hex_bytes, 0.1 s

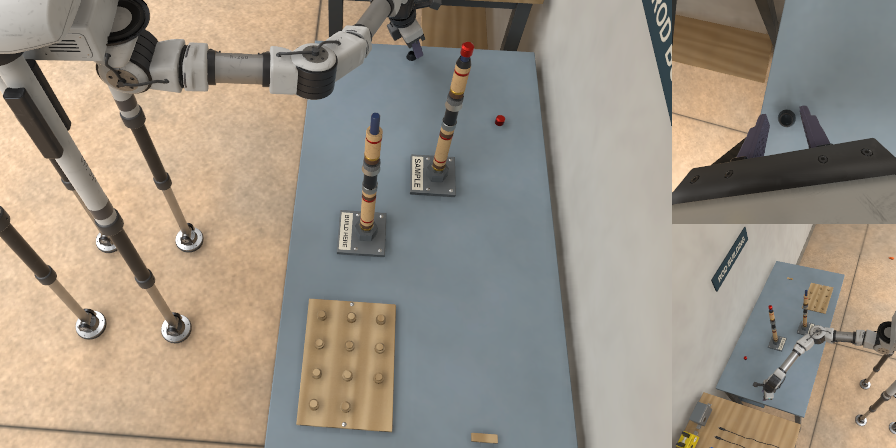R 209 1228 1241, 33 93 14, 37 1 -93, 44. Base. Camera 1267, 0 87 49, 100 0 0

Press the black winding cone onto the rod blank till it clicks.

7E98028188008008009A5800800800
